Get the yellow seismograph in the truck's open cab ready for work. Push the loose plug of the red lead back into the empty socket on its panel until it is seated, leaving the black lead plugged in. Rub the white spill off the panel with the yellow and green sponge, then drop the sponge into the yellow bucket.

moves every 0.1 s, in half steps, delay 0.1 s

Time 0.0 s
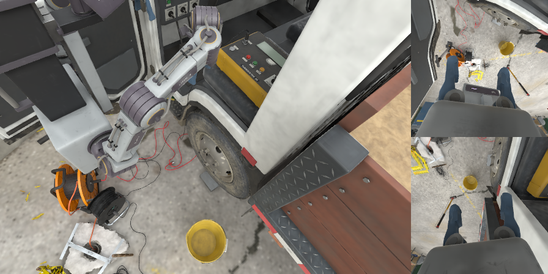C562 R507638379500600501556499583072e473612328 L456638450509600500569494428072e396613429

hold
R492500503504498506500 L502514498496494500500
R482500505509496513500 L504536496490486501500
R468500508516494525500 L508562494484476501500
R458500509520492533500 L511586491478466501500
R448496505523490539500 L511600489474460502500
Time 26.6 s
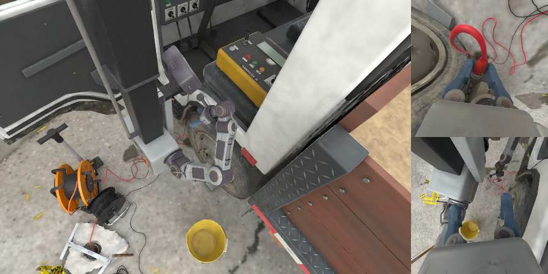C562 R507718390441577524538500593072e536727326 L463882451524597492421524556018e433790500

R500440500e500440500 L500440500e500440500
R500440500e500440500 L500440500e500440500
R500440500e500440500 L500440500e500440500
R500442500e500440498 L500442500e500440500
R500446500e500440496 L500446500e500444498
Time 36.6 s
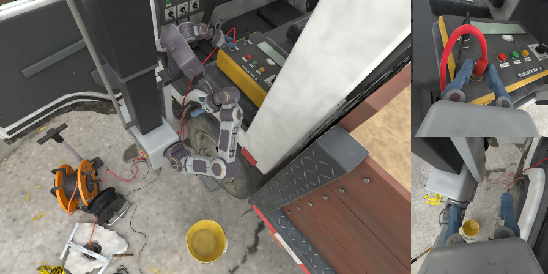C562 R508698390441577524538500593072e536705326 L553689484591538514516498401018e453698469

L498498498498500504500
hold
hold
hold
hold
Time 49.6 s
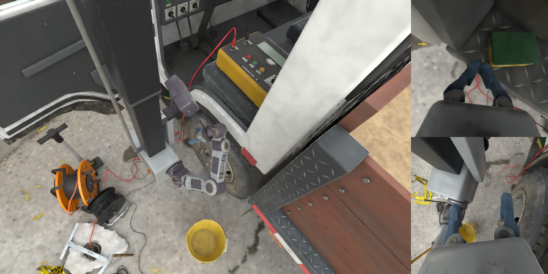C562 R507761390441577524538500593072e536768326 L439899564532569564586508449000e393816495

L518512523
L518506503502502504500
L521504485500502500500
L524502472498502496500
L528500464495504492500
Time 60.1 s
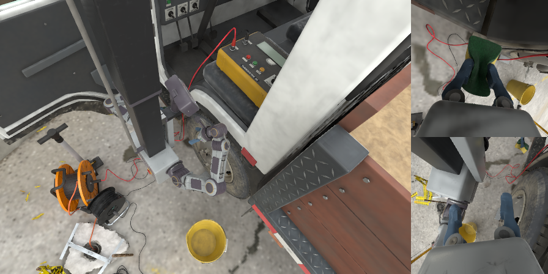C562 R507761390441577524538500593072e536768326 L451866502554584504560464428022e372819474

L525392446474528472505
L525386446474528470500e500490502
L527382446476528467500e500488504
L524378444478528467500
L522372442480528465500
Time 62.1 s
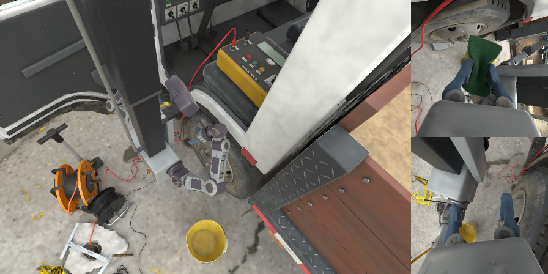C562 R507761390441577524538500593072e536769326 L457803473579537451495425434021e374823477

R500474500e500472498 L500474500e502474502
R500460500e500456498 L500460500e500460500
R500448500e500446498 L500448500e500448500
R500436500e498440502 L500436500e500438502
R500428500e499438508 L500428500e504436506
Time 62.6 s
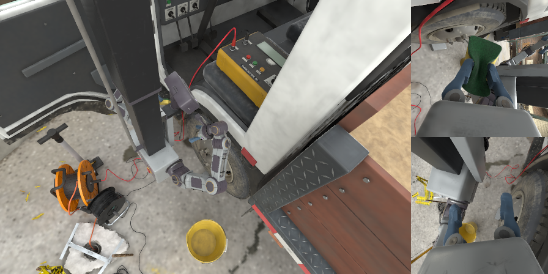C562 R507755390441577524538500593072e536763326 L457797473579537451495425434021e375818477

R500434500e500440506 L500434500e502440504
R500438500e500442504 L500438500e502442502
R500442500e500442502 L500442500e500444500
R500444500e500442500 L500444500e500444498
R500442500e500442500 L500442500e500442500
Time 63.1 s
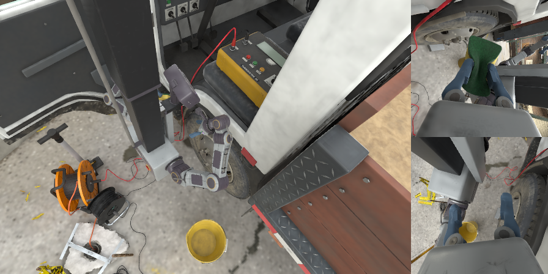C562 R507742390441577524538500593072e536752327 L457784473579537451495425434021e375806478

R500440500e500442500 L500440500e500442500
R500442500e500442500 L500442500e500442500
R500440500e500442500 L500440500e500442500
R500442500e500442500 L500444500e500442500
R500442500e500442500 L500442500e500442500
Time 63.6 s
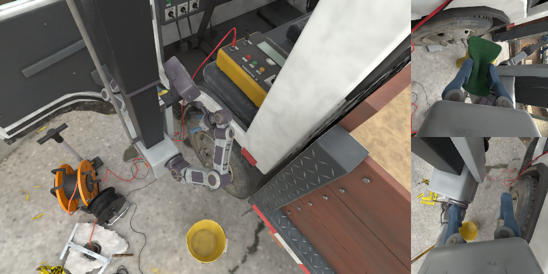C562 R507731390441577524538500593072e536741327 L457773473579537451495425434021e375795478

R500444500e500442498 L500444500e500444498
R500444500e500442498 L500444500e500442498
R500444500e500442498 L500444500e500442498
R500442500e500440500 L500440500e500440500
R500440500e500440500 L500440500e500440500
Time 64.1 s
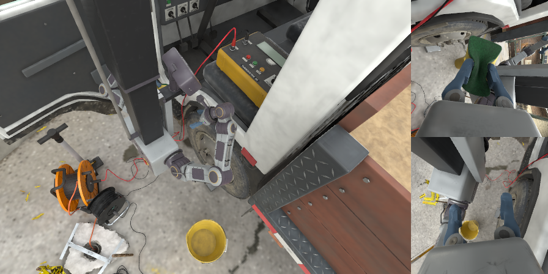C562 R507720390441577524538500593072e536730327 L457762473579537451495425434021e375784478

R500438500e500440502 L500438500e500440500
R500440500e500440502 L500440500e500442500
R500442500e500442500 L500442500e500442500
R500446500e500442498 L500446500e498444498
R500454500e499444492 L500456500e495448492
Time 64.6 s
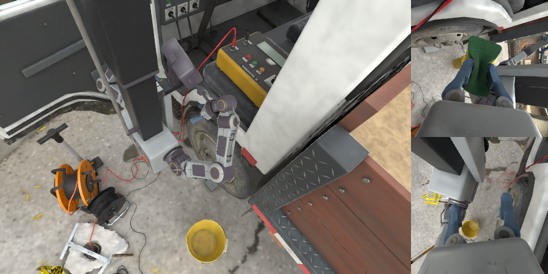C562 R507709390441577524538500593072e536718327 L457751473579537451495425434021e375773478

R500466500e499456492 L500466500e495460492
hold
hold
hold
hold
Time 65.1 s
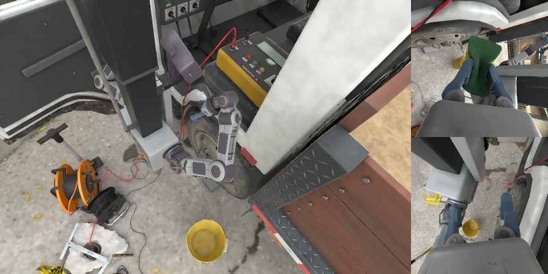C562 R507704390441577524538500593072e536711325 L457746473579537451495425434021e374766477

hold
hold
R500494500 L500494500
R500486500e500486500 L500486500e500486500
R500474500e500474500 L500474500e500474500
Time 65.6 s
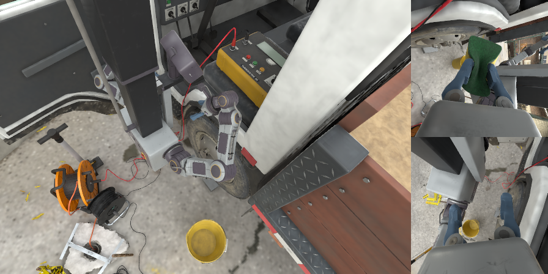C562 R507703390441577524538500593072e536711326 L457745473579537451495425434021e374766477

R500460500e500458500 L500460500e500460498
R500448500e500448500 L500450500e500448500
R500436500e500440504 L500436500e502440502
R500430500e500436506 L500428500e502434506
R500428500e500436506 L500428500e502434506
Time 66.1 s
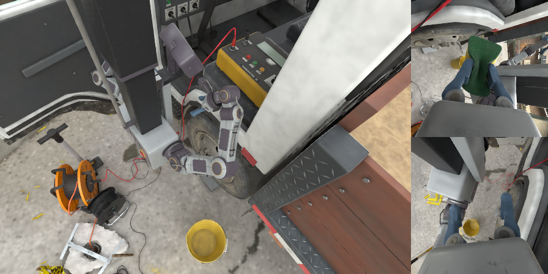C562 R507694390441577524538500593072e536703326 L457737473579537451495425434021e375758477

R500432500e500438504 L500432500e502436504
R500436500e500440502 L500436500e500440502
R500442500e500442500 L500442500e500442500
R500442500e500442500 L500442500e500442500
R500444500e500442498 L500444500e500444498
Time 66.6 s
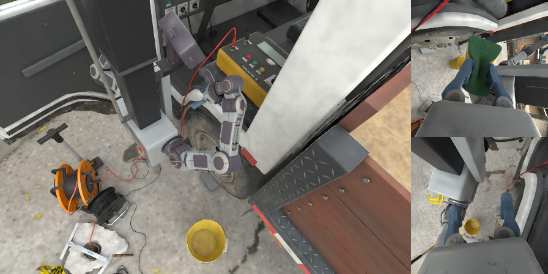C562 R507682390441577524538500593072e536691327 L457724473579537451495425434021e375746478

R500442500e500440500 L500442500e500442500
R500440500e500440500 L500440500e500440500
R500440500e500440500 L500440500e500440500
R500440500e500440500 L500440500e500440500
R500440500e500440500 L500440500e500440500
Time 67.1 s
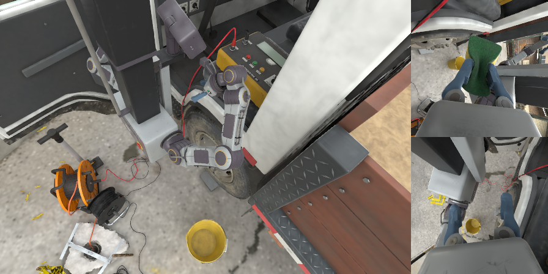C562 R507671390441577524538500593072e536680327 L457713473579537451495425434021e375735478

R500440500e500440500 L500440500e500440500
R500442500e500440500 L500442500e500440498
R500442502e500440500 L500440500e500440498
R500442500e500440500 L500442500e500440498
R500440500e500440500 L500440500e500440500
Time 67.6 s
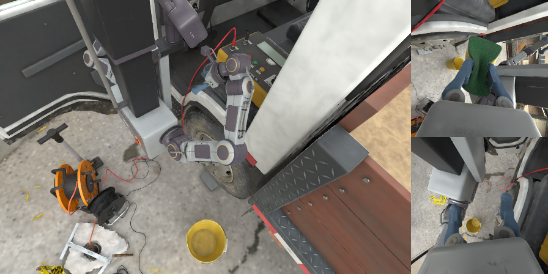C562 R507659390441577524538500593072e536669327 L457701473579537451495425434021e375723478

R498440500e500440500 L500440500e500440500
R500442500e500440498 L500442500e500442498
R500448500e500442494 L500448500e498444496
R500458500e499448492 L500458500e495452492
R500470500e500464494 L500470500e496464494
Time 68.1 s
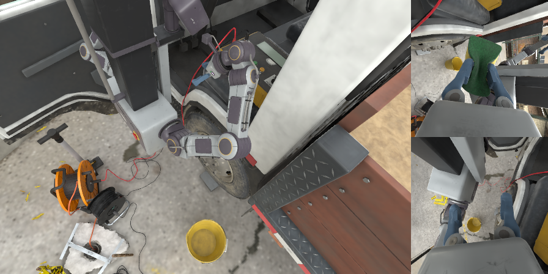C562 R507648390441577524538500593072e536657326 L457690473579537451495425434021e375712478

hold
hold
hold
hold
hold
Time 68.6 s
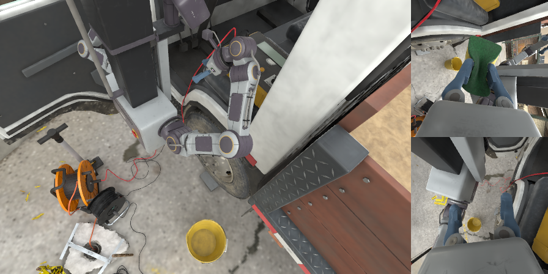C562 R507646390441577524538500593072e536653326 L457688473579537451495425434021e374708477

B500500498
B501498491
B502495478
B502492463
B503490450
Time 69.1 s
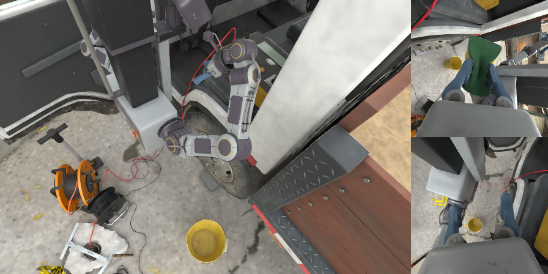C562 R508646387442577527541500591072e535653323 L462688472577537448492425434021e378708479

B503488439
B504486431
B504484425
B505483422
B504484422
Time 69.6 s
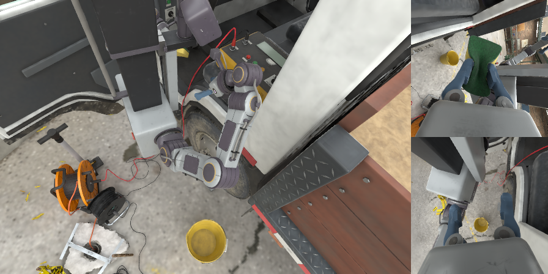C562 R512646369450577540562500579072e524653302 L487688462562537431477425438021e404708488

B504485425
B504486431
B504487440
B503489450
B502492463
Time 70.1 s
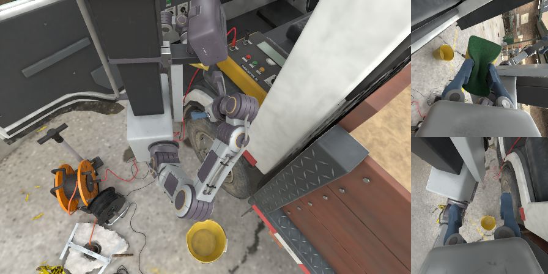C562 R512646350461577551579500561072e505653281 L510688446544537418462425446021e438708492

B501496477
B501499490
hold
hold
hold
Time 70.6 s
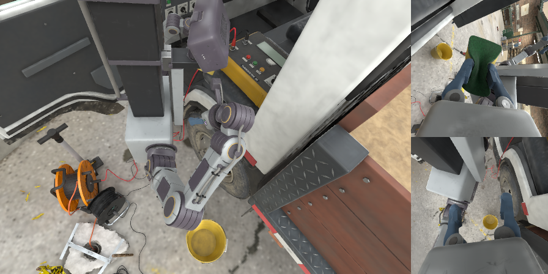C562 R511646345464577553583500556072e499653276 L515688442539537416459425448021e448708491

hold
L504500498
L527494490500500502500
L557490482498500504500
L590482472
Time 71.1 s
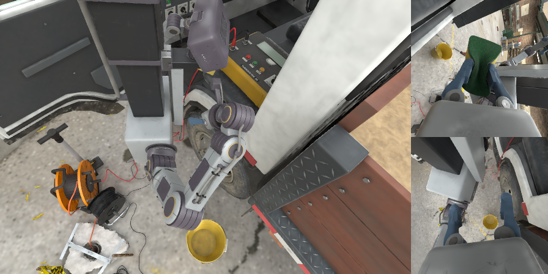C562 R511646345464577553583500556072e499653276 L516687441538538416460425448021e448707492

L612478467496500506500
L626476464498498506500
L632474465500496506500
L634474469504494506500
L637472475508492505500
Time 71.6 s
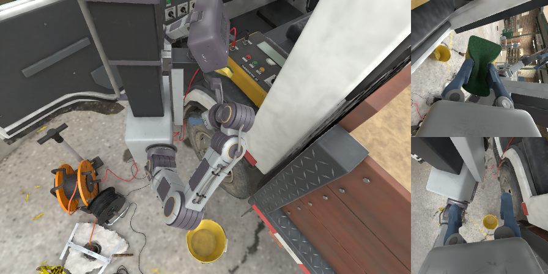C562 R511646345464577553583500556072e499653276 L538683435536539415463423449021e465695496

L641470485516490505500
L644468495522488505500
L641468511532484502500
L632470526538480502500
L615474541544476497500
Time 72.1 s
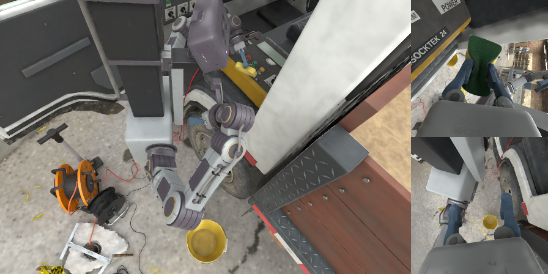C562 R511646345464577553583500556072e499653276 L564678434539550423469429437021e489679490

L596478552546474495500
L574482561548472493500e528414430
L558484566548472491500e510424439
L547488571548472491500
L539490574547472489500
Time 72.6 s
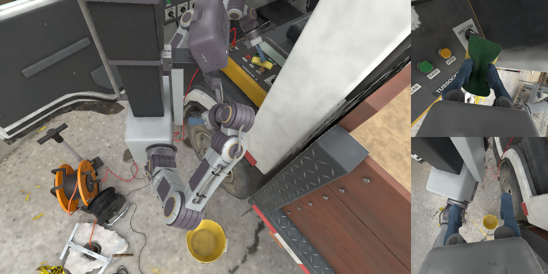C562 R511646345464577553583500556072e499653276 L581674443552568448479451416021e500661476

L529494574546474491500
L523496573544474491500
L516502567542476493500
L514506561538478496500
L510510556534480498500
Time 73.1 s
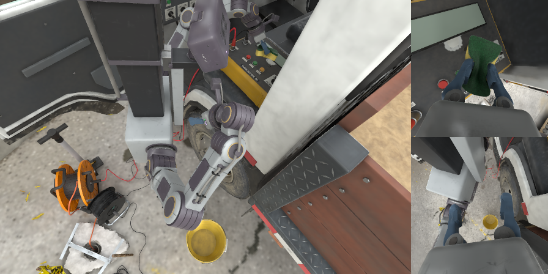C562 R511646345464577553583500556072e499653276 L586674457562575477492478403021e500654470

L509516550530482498500
L511524543526484498500
L516534535522486499500
L520540527516490501500
L525544518512494499500
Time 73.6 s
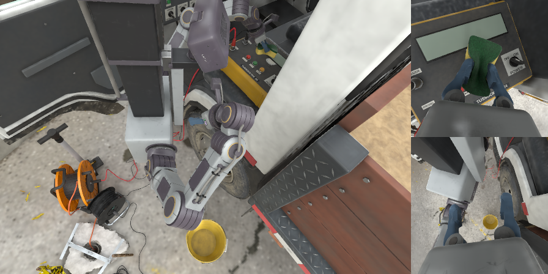C562 R511646345464577553583500556072e499653276 L589678465564577498502496400021e500653469

L527548512
L528548506
L528548504
L528546502500500500500
L528546500
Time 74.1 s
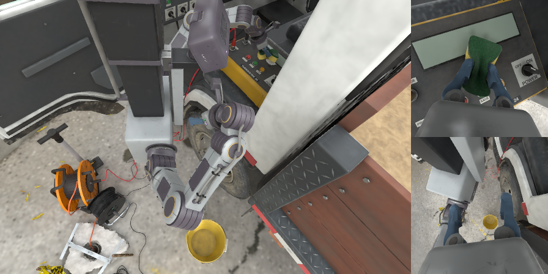C562 R511646345464577553583500556072e499653276 L594687467564577503504500400021e503656470

L526540500
L518530501
hold
hold
L502506500
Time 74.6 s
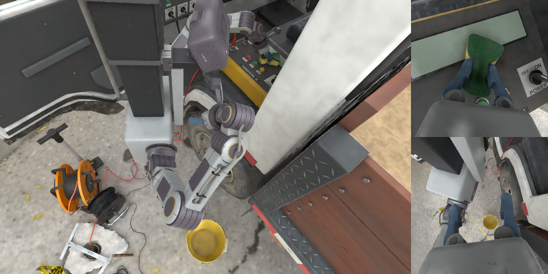C562 R511646345464577553583500556072e499653276 L598693468564577503504500400021e506659470

hold
hold
hold
hold
L505510492
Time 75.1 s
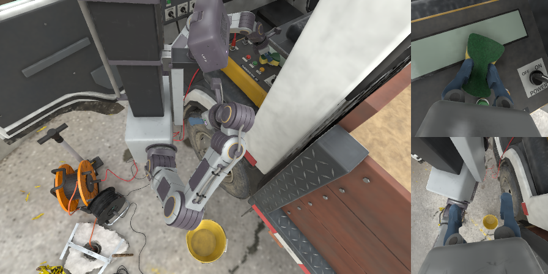C562 R511646345464577553583500556072e499653276 L598693467564577503504500400021e506659470

L513516485
L521516479
L525512480
L516510495
L503508512
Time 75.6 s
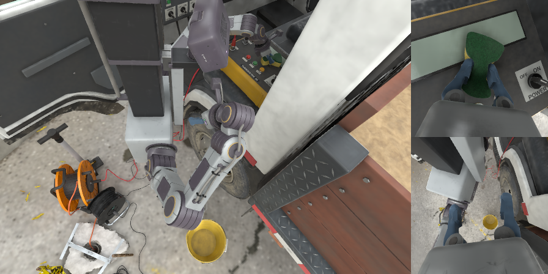C562 R511646346464577553583500556072e499653276 L600694465564577503504500400021e508660468

L488508531
L479508543
L475508550
L475506546
L489506521
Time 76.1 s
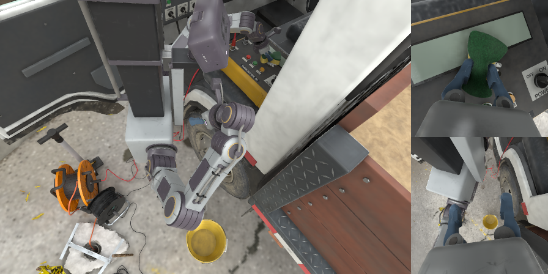C562 R511645345464577553583500556072e499653276 L598694471565576502504499400021e506661471

L506508494
L522508469
L531508452
L534506444
L529506446
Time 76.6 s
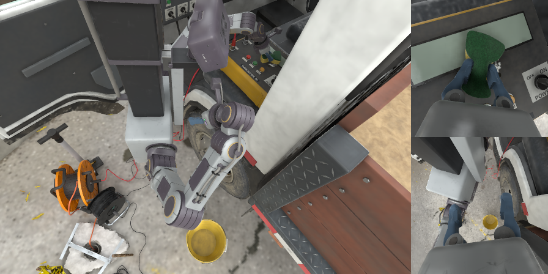C562 R511646346464577553583500556072e499653276 L600694469564577503505500400021e507660470

L506506472
L484506499
L462506527
L447506543
L441506550
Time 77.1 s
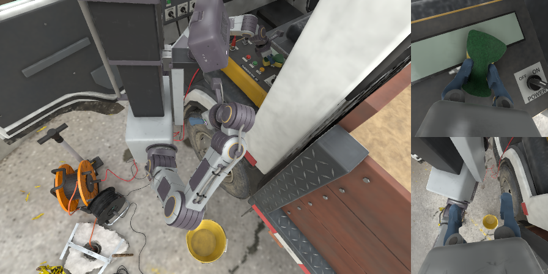C562 R511645345464577553583500556072e499653276 L600694466565576503504500400021e509660468

L447506545
L471508518
L495508484
L519508455
L534506436
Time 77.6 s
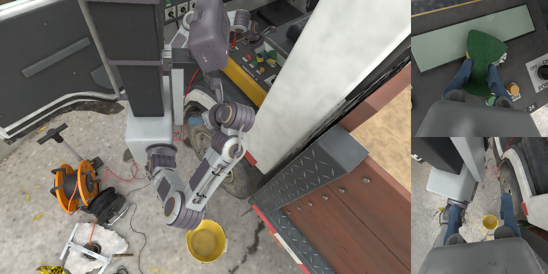C562 R511645346464577553583500556072e499653276 L594694470564576503504500400021e502661475

L542506429
L540506437
L520506469
L496506506
L471506542
